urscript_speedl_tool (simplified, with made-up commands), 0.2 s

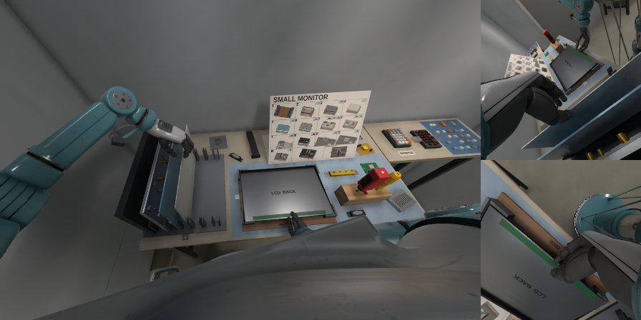R 204 662 197, -7 43 90, 4 90 -43, 12, tips 15 33 125, 21 60 126, 4 60 125. L -209 459 353, -5 100 -1, -100 -5 -9, 20, tips 15 -29 124, 21 -64 125, 5 -64 126. Base. Head -16 54. Camera 714, 0 81 58, 100 0 0

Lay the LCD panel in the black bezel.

right: speedl(in_tool([-0.002, -0.013, 0.027, 0.00, 0.00, 0.00]), a=5)
right: rq_move(223)
right: set_thumb([0.000, 0.000, 0.000])
right: set_index([0.000, 0.000, 0.000])
right: set_middle([0.000, 0.000, 0.000])
left: speedl(in_tool([0.000, 0.000, 0.000, 0.00, 0.00, 0.00]), a=5)
left: rq_move(201)
left: set_thumb([0.000, 0.000, 0.000])
left: set_index([0.000, 0.000, 0.000])
left: set_middle([0.000, 0.000, 0.000])
set_base([0.000, 0.000, 0.00])
set_head([0.00, 0.00])
